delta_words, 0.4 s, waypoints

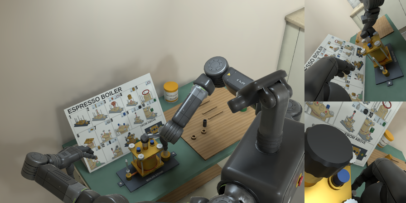R -14 1193 1057, 1 100 2, -15 -2 99, 2, tips 15 36 125, 16 60 126, 6 45 64, -10 42 58, -22 41 52. L -319 1073 857, 19 96 22, -61 28 -74, 96, tips 15 12 123, 21 -106 124, 4 -106 125, -13 -107 122, -28 -104 102. Base. Camera 1281, -4 66 75, 100 6 0

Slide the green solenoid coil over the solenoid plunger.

R right 0 open 7t500494500i499504500m500497504r500500502l501497503 L right 0 tipaway 0 B500500500
